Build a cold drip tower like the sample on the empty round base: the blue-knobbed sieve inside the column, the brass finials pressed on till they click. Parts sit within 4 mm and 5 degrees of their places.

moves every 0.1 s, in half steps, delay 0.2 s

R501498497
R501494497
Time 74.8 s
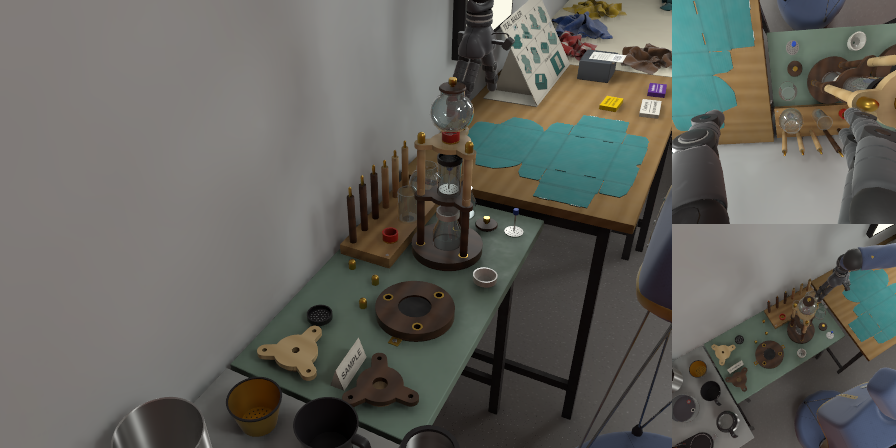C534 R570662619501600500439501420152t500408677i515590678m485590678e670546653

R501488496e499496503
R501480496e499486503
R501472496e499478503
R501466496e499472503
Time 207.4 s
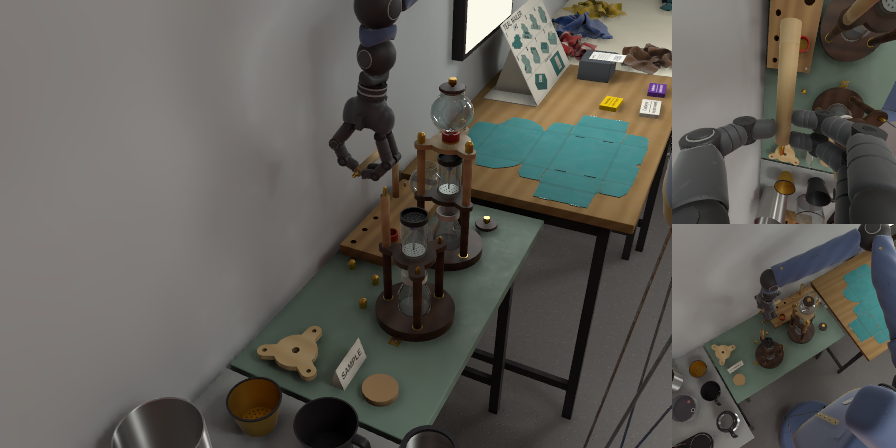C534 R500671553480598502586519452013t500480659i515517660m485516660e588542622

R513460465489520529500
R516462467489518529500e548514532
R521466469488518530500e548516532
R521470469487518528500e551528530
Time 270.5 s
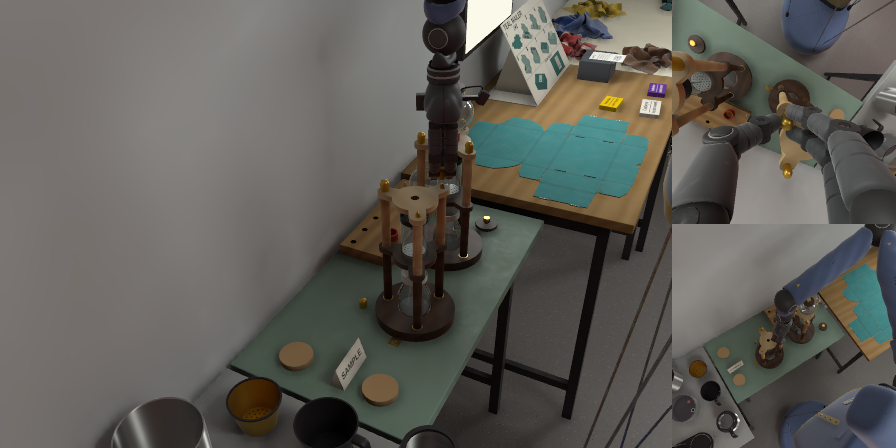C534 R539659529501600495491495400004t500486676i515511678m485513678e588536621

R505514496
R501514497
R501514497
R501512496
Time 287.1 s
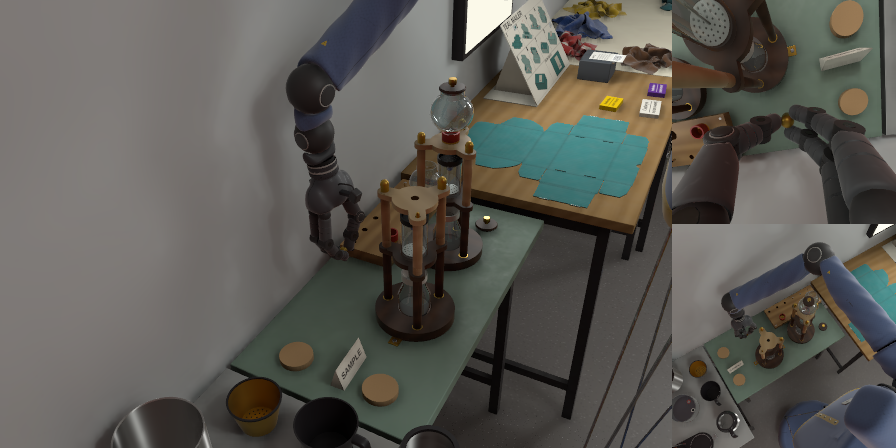C534 R488695522515599497430508429005t500486676i515515678m485511678e550551581

R522394473498506501500
R532398471498508501500
R544406469498510501500e525448527
R557416469498510501500e528452530
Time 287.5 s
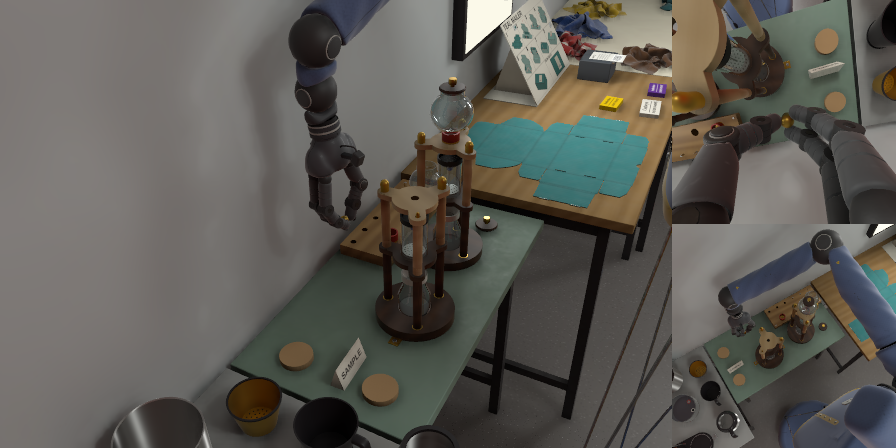C534 R492672517513599495427506432005t500486676i515515678m485511678e554537586

R572426465498510501500e533464537
R583440464496510501500e537474542
R593460464498510501500
R597478467498510501500
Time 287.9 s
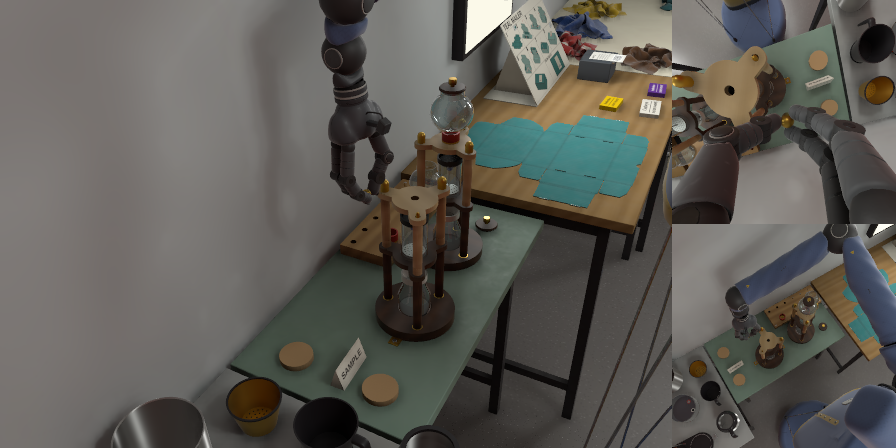C534 R506656510510599492421503438005t500486676i515515678m485511678e561528594

R585496471
R565508479497504499500e513514519
R534520488
R511526494
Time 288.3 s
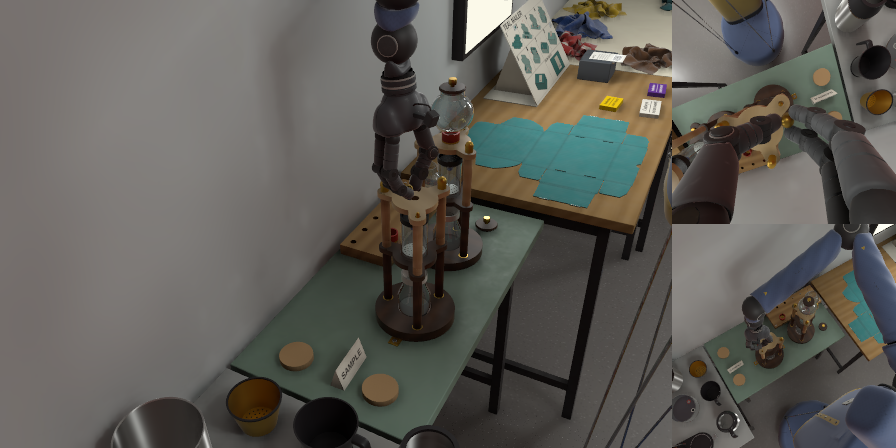C534 R524654504508599491418502442005t500486676i515515678m485511678e566529600

R501520496
hold
hold
hold
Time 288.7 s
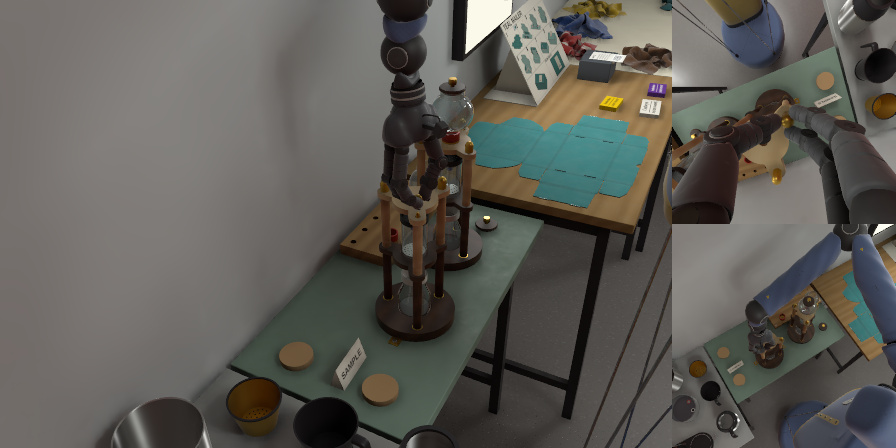C534 R525658504509599490418502443005t500486676i515515678m485511678e566532600

R503498497
hold
hold
R501498497
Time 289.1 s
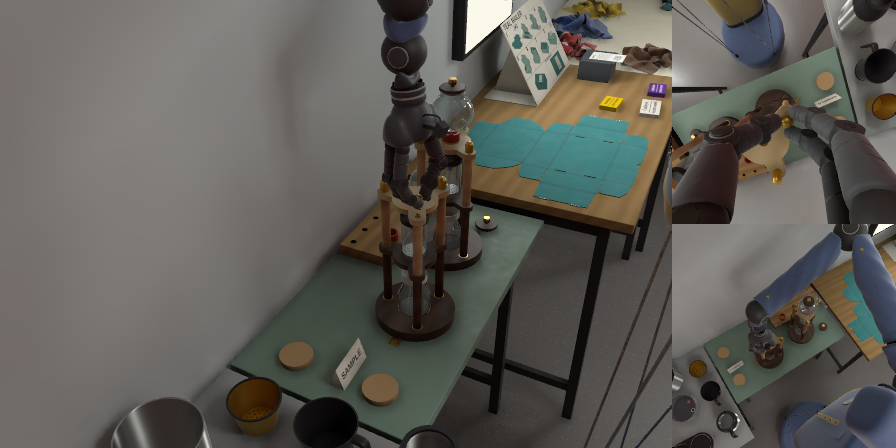C534 R525658504509599490418502443005t500486676i515515678m485511678e566532600

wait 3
R501508496503500501500i500493497
R501518497
R501522497503500501500
R501520497
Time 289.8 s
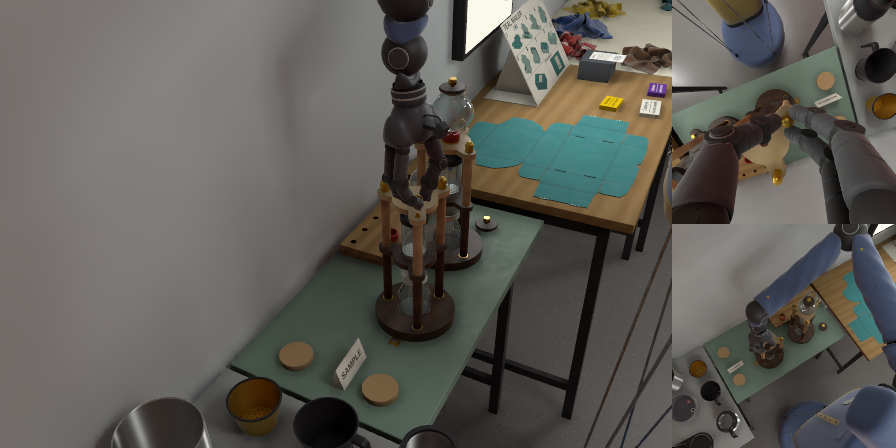C534 R525660504509599491418502443005t500486676i515515678m485511678e565533599

R501512496
hold
hold
hold
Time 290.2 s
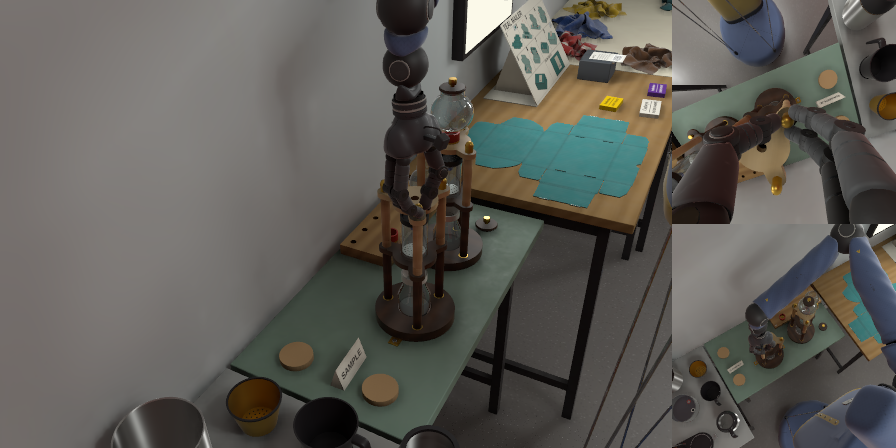C534 R525664504508599492418502443005t500486676i515515678m485511678e564535599

R501496497t500505498i500495498m500495498
Rt500502499i500498499m500498499
R501496497t500499500i500501500m500501500
Rt500498500i500502500m500502500
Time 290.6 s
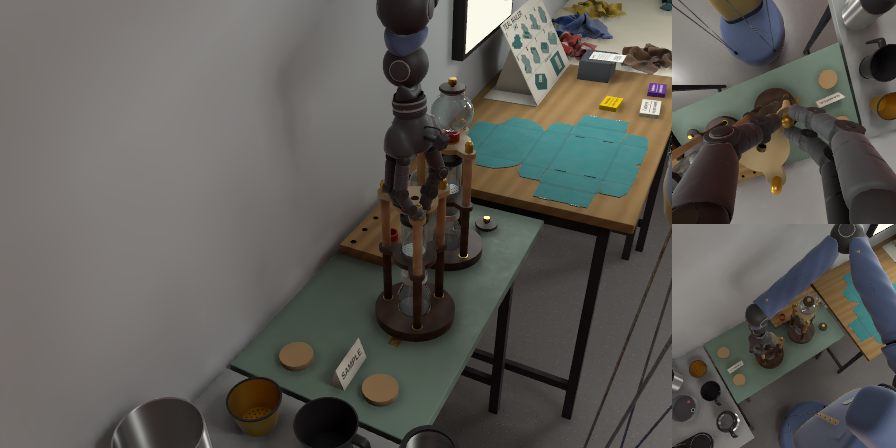C534 R525663504508599492418502443006t500485677i515515678m485511678e564535599

R501496497t500497500i500503500m500504500
R501492497t500496500i500504500m500505500
R501480496t500493500i500508500m500511500
R501472496i500505500m500508500e504478499
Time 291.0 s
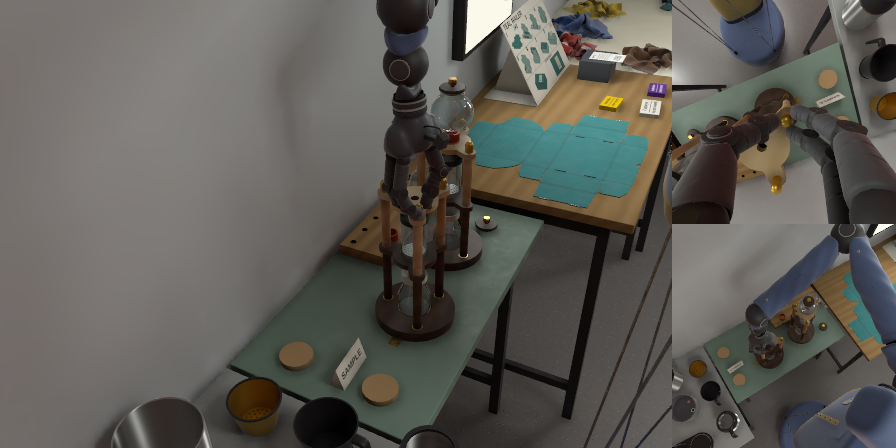C534 R525663504508599492418502443012t500482677i515518678m485515678e564535599

R497472491507498495500i500502500
R491476486512498491500
R485482482517500489500
R482490481519500489500e450458414
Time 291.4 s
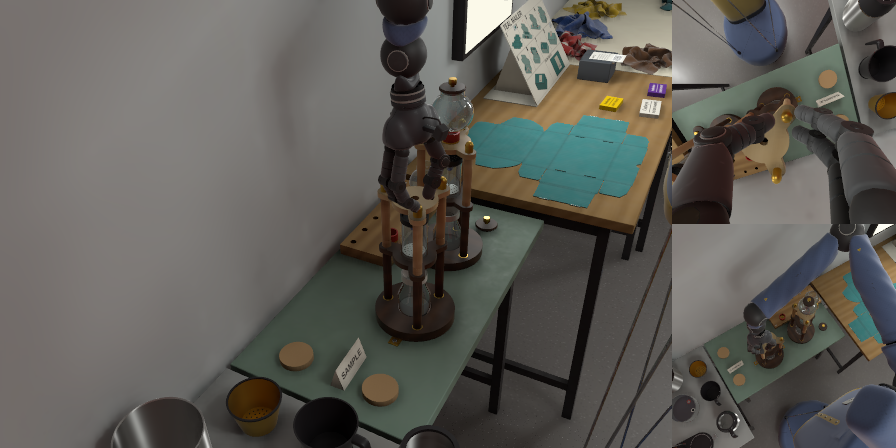C534 R524657503512599498419509442024t500476677i515523678m485522678e561529594

R485500482521498488500e446448398
R488508483519498489500e451450394
R488512485516498490500e460464408
R492510490512498493500e472484434
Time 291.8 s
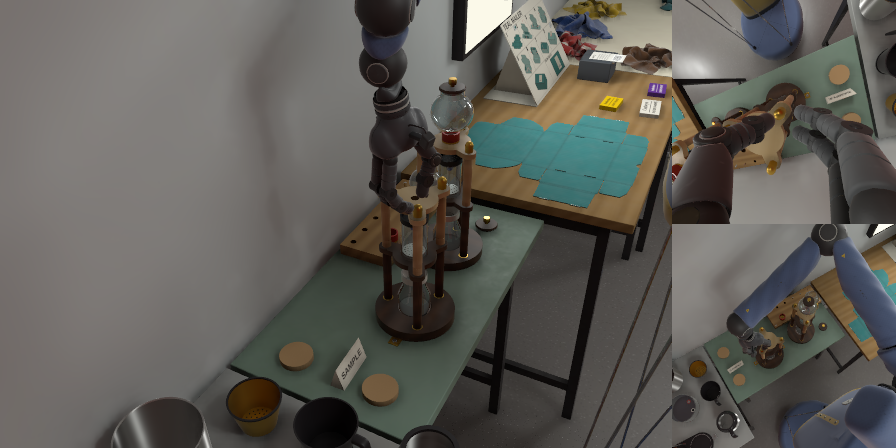C534 R521658500520597511420522444024t500476677i515522678m485523678e550519573

R496504495508500497500e484492463
hold
hold
hold
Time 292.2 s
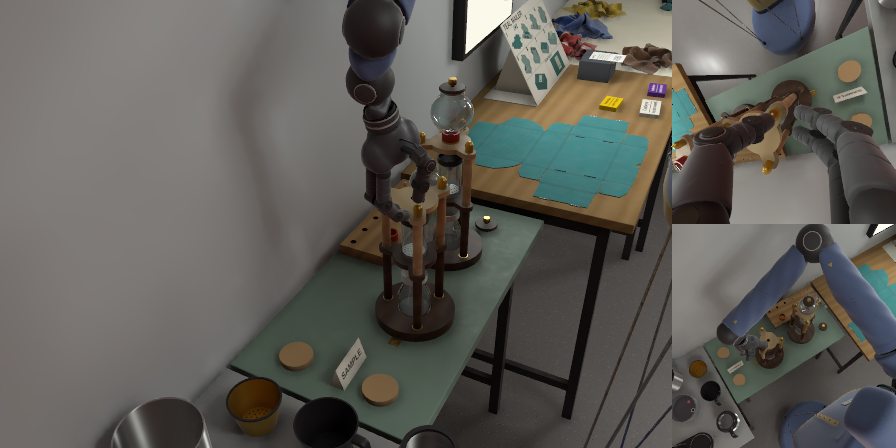C534 R520659499523596516421528445024t500476677i515522678m485523678e546516564

R501500497
R499502498
R499504498
R501508497
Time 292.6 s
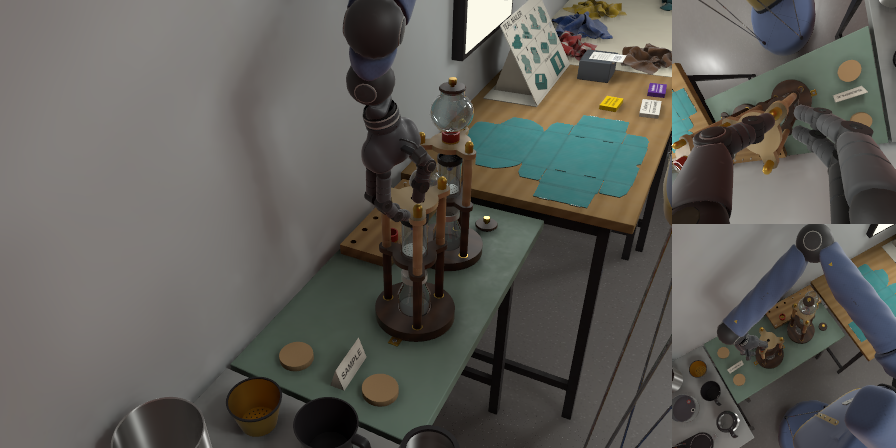C534 R520660500523596516421528445024t500476677i515522678m485523678e546516564

R501512497
R501514497
R504518499
R504524499
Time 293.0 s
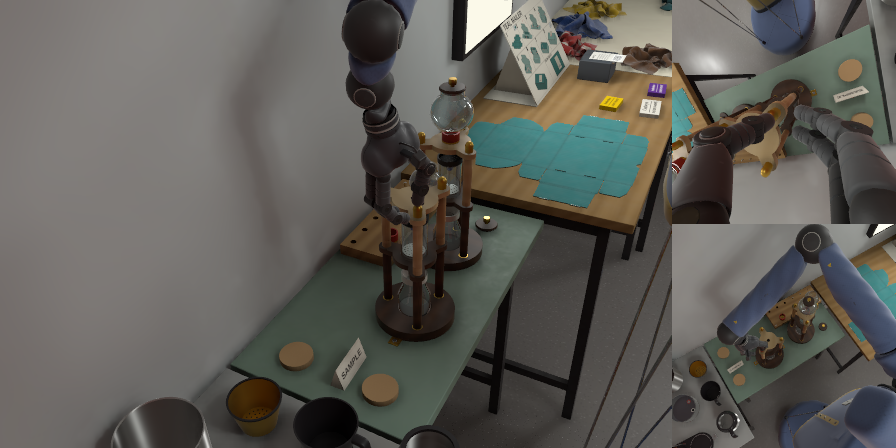C534 R519661500523596516421528445024t500476676i515522678m485523678e546517564

R503530497
R503534497
R504534499
Rt500501503
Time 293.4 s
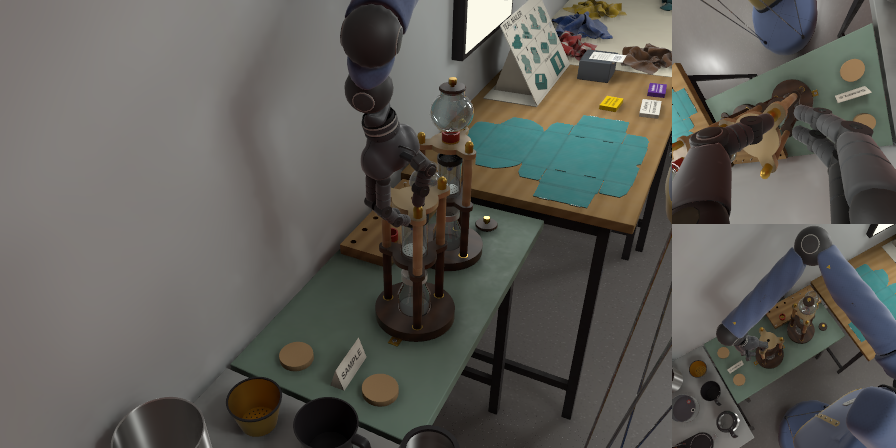C534 R520662500524595518422530445025t500475675i515522678m485523678e545519562

hold
Rt500502504
R504532501
R504526501t500503504
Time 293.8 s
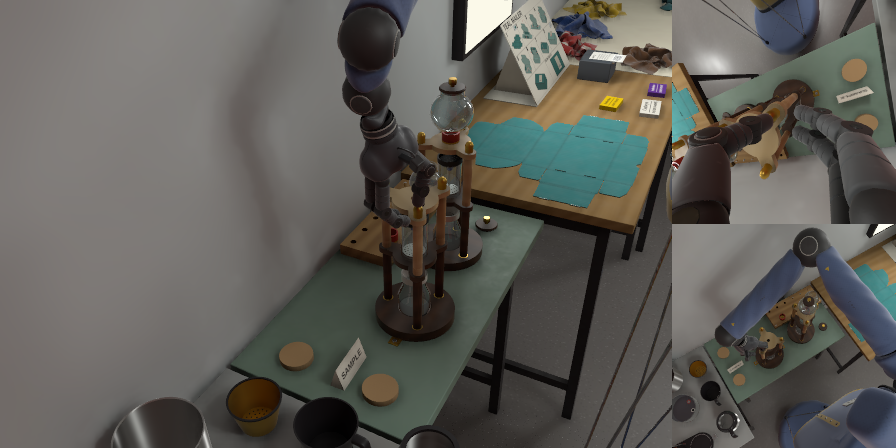C534 R519662500525595518422531446026t500474675i515522678m485523678e544519561

R504512501
R506498500t500503503e513492525
R506482500495500508500
R510474498493500511500
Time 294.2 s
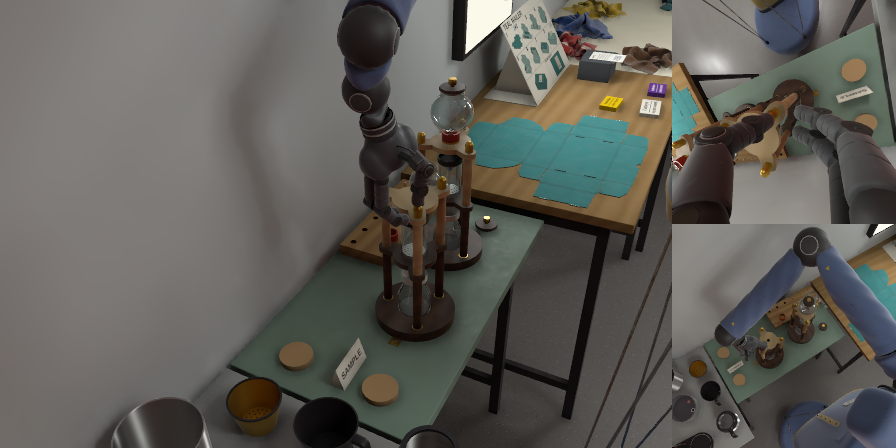C534 R519661500524595517422530445023t500477679i515522678m485523678e545518562

R516474503490500514500t500501499
R520480508487500517500t500499498
R519490510486500520500
R518498508486500520500t500498498
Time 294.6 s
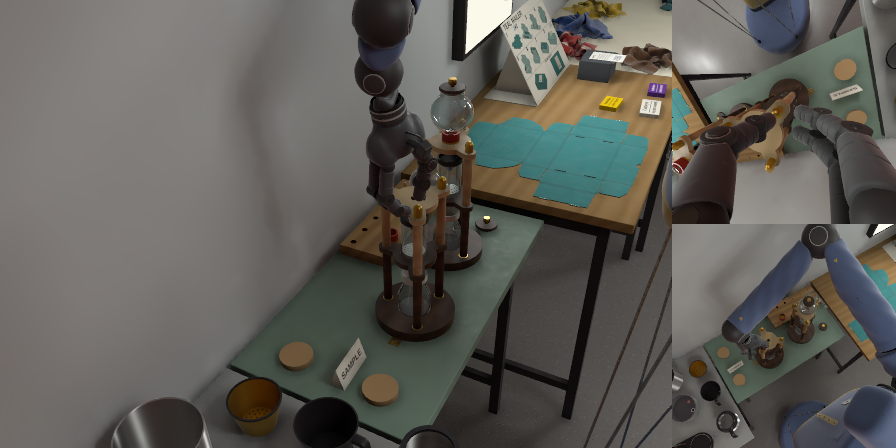C534 R522657501515598512420519444022t500478678i515522678m485523678e552514573

R516504509486500520500t500499499
R515510507485500518500e541514566
R513516506488500515500e533520556
R510522503493500511500
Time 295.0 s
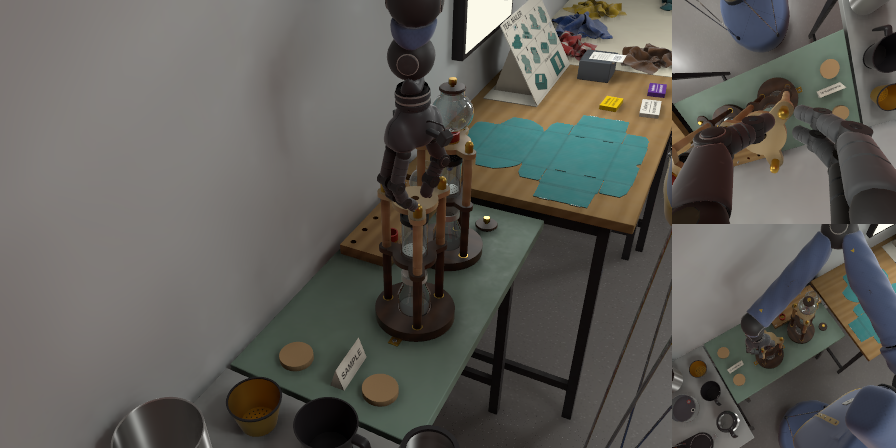C534 R525658503501600501418501442024t500476677i515522678m485523678e560515588

R506526498496500506500
R502524495
R501512497
R501502497
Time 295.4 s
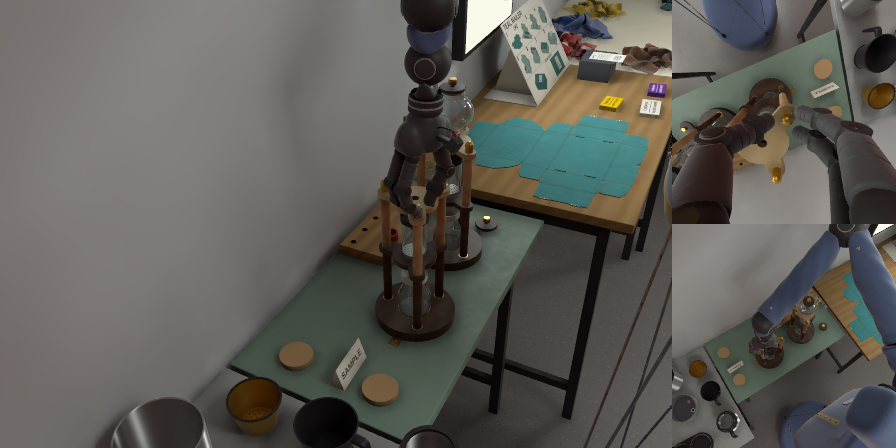C534 R526663504496600497418495442024t500476677i515522678m485523678e562521592

hold
hold
R501502497t500505500i500496500m500495500
R501504496502500499500
Rt500505500i500496500m500495500
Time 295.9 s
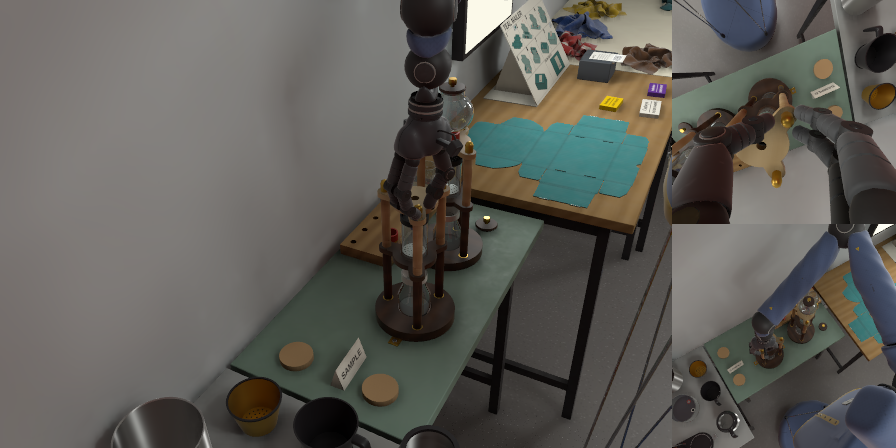C534 R526664504496600497418495443022t500477677i515522678m485522678e562521593

Rt500505500i500496500m500495500
Rt500505500i500496500m500495500
Rt500505500i500496500m500495500
Rt500502500i500496500m500495500
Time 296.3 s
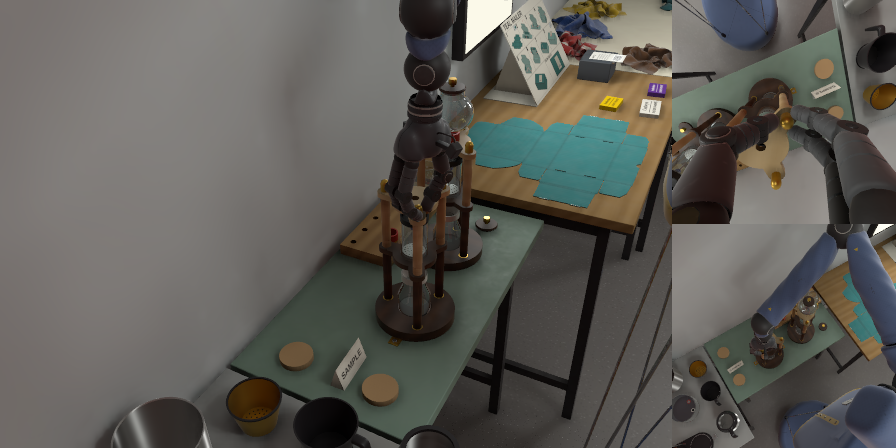C534 R526664504496600498418495442010t500484677i515517678m485516678e562521592

Ri500499500m500499499
Rt500504498i500498499m500497498
Rt500507497i500496498m500495498
Rt500508497i500495498m500494498
Rt500508497
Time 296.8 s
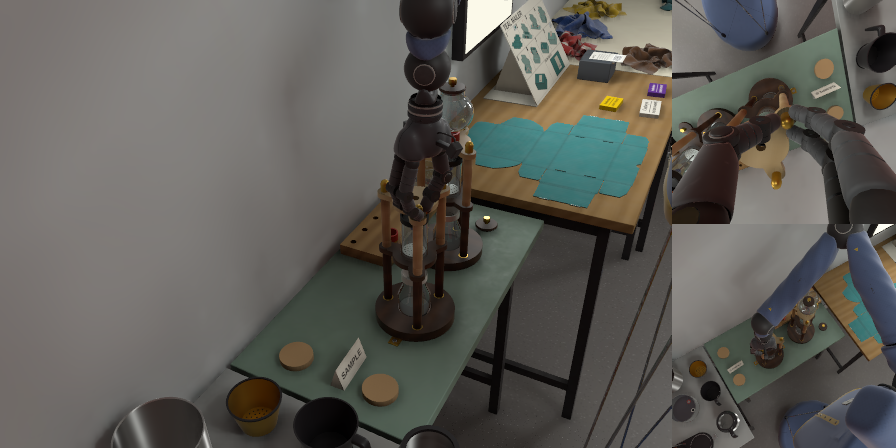C534 R526664504496600498418495442007t500485676i515515678m485514678e562521592

R501494497i500495498m500494498
R501490497
hold
hold
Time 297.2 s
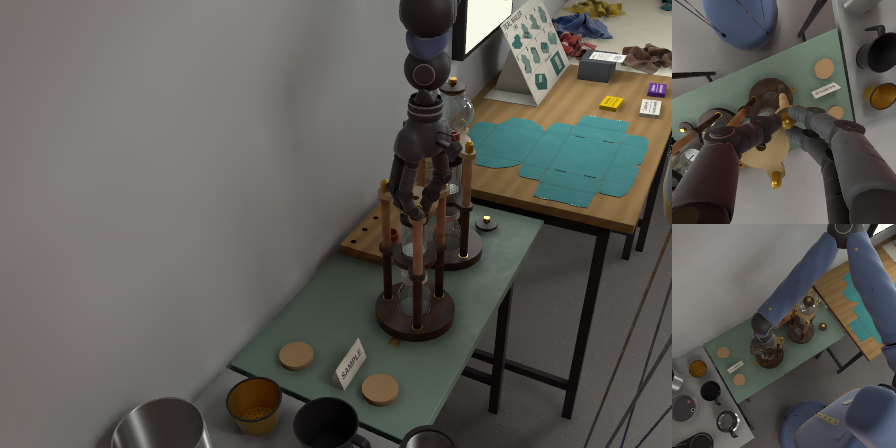C534 R526664504496600498418495442005t500486676i515515678m485513678e562521592

hold
R501502496
R501508496
R501506497
hold
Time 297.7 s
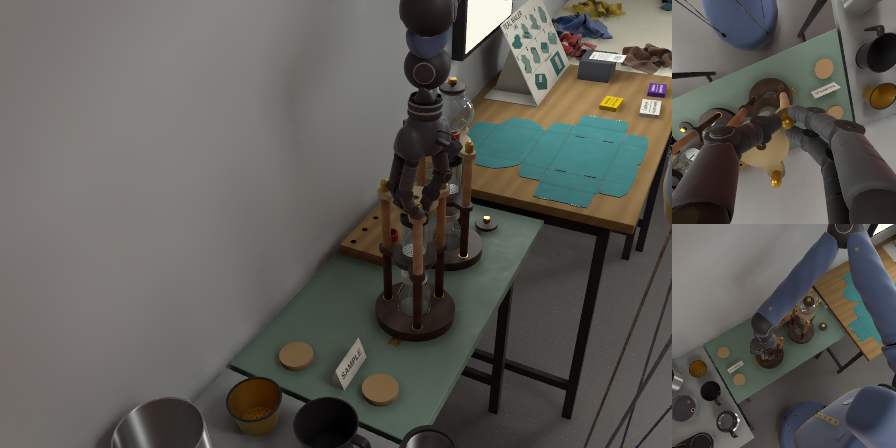C534 R526664504496600498418495442005t500486676i515515677m485513678e561522592

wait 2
Rt500503499i500497499m500497499
R501498497t500501500i500499500m500499500
Rt500498500i500502500m500502500
Rt500497500i500503500m500503500
R501498496t500496500i500504500m500504500
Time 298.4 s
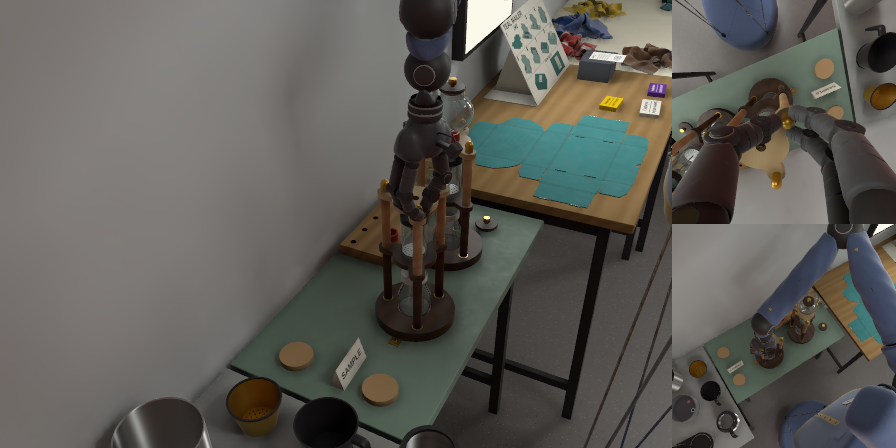C534 R526664504496600498418495442007t500485676i515516678m485514678e562522592

R501492496t500491500i500509500m500509500
R501478497t500480500i500518500m500518500e508484504
R501464497t500476500i500523500m500523500e512470504
R494448500500496500500t500483500i500516500m500517500
R481440507502490499500
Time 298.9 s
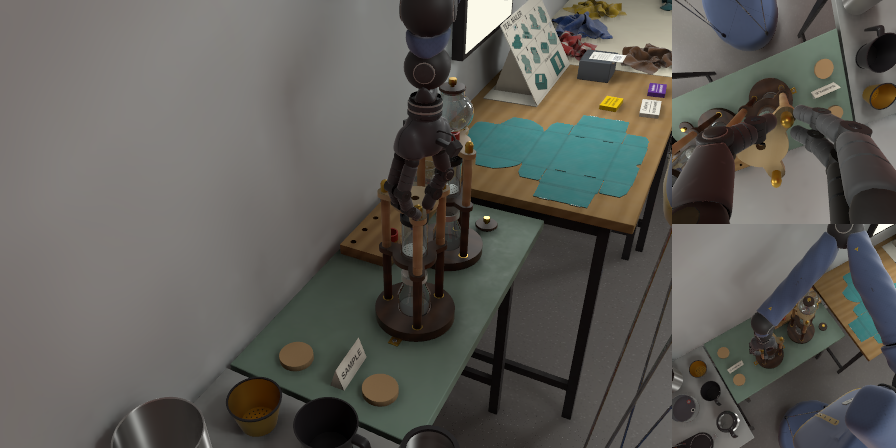C534 R526662504496600498418495443033t500471677i515528678m485527678e563518592

R453450523501484497500i500502500
R427470539501476497500t500499500e510478503
R413492553501472497500e504486501
R412506557502468499500
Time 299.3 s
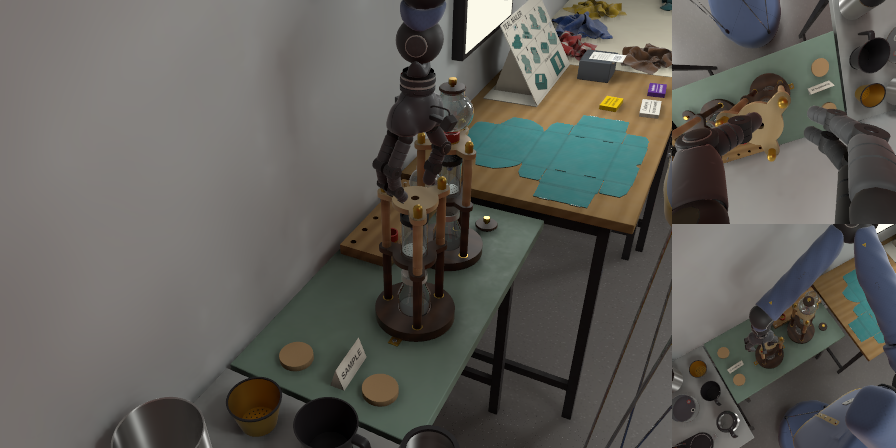C534 R519651508497600498424496435058t500459676i515540678m485540678e566511593

R419520559504466499500
R430528564504464499500e488514491
R443534565503464501500e492512495
R453538568503462501500
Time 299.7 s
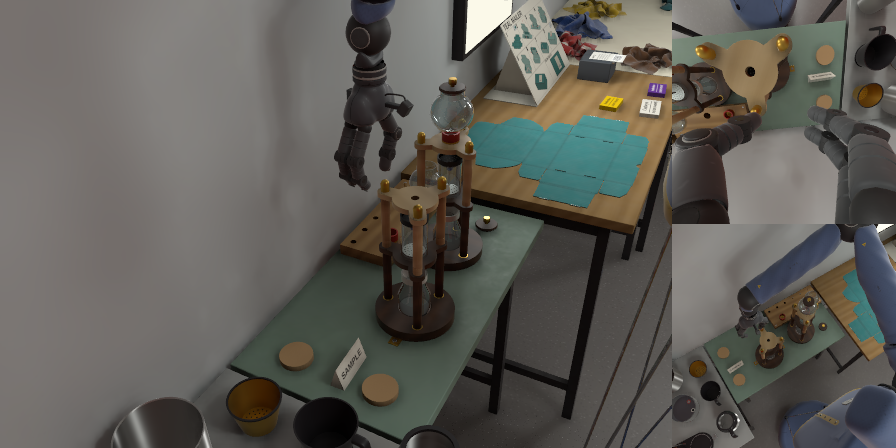C534 R500654521500600499442499419059t500459676i515540678m485540678e564512591

R468544569504462499500
R480548567502464499500e500554523
R493552569502464499500e510564539
R504552571502464499500e516568543
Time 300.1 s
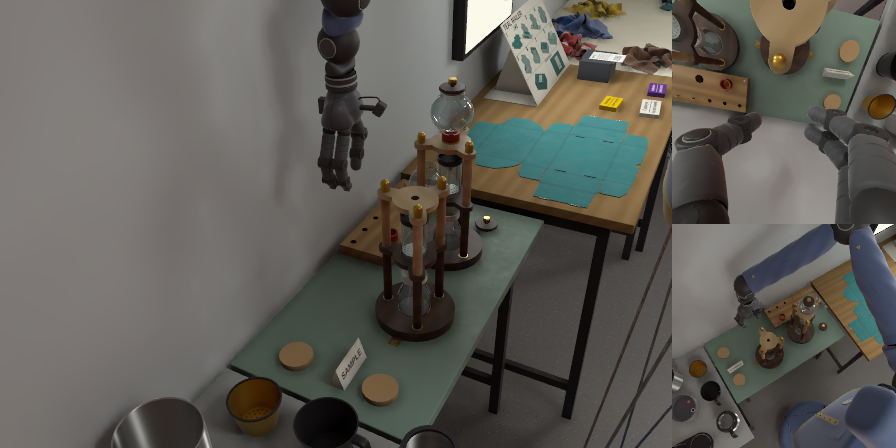C534 R491663537502600500467501406059t500459676i515540678m485540678e563517593

R515552565502464499500e515554535
R523554562502464499500e515542529
R528554560504462499500e522552537
R535554555501464497500e525560540
